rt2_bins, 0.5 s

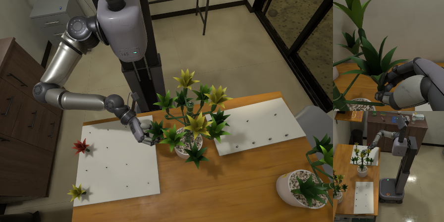R 492 74 220, 14 85 -52, 99 -14 3, 8, tips 12 30 105, 20 50 105, 5 50 105, -9 36 47. Base. Camera 712 122 807, -48 -1 -88, 14 99 -9

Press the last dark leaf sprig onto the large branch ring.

0 127 128 126 128 128 128 255 128 130 127 128 127 128 128 128 128 128 128 128 128 128 128
